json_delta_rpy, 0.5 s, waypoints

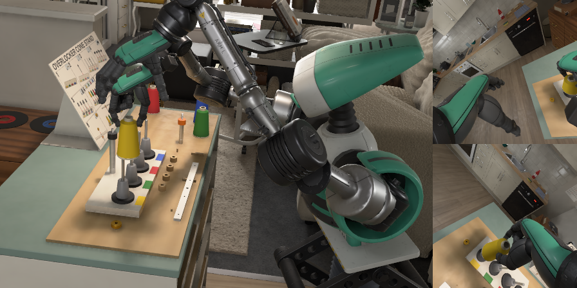R 593 -63 1114, -1 1 -100, 100 1 -1, 20, tips 15 22 124, 14 70 125, 6 45 63, -10 41 57, -22 41 52. L 584 121 1251, 0 0 -100, -100 0 0, 96, tips 15 12 123, 21 -106 124, 4 -106 125, -13 -107 122, -28 -104 102. Base. Camera 602 1126 1627, -17 -89 -43, -99 15 8

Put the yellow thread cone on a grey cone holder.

{"right": {"position": {"x": 11.3, "y": -20.8, "z": -6.4}, "rotation": {"roll": -0.2, "pitch": -0.6, "yaw": -1.9}, "grip": 0.05, "thumb": {"thumb_x": 1.2, "thumb_y": 20.8, "thumb_z": -5.7}, "index": {"index_x": 3.4, "index_y": -22.0, "index_z": -6.2}, "middle": {"middle_x": 0.0, "middle_y": 0.0, "middle_z": -0.1}, "ring": {"ring_x": -0.2, "ring_y": 0.2, "ring_z": -0.1}, "little": {"little_x": 0.3, "little_y": 0.4, "little_z": -0.5}}, "left": {"position": {"x": -0.2, "y": -0.2, "z": 0.3}}, "base": {"forward": -0.1, "left": 0.0, "turn_left": 0.0}}
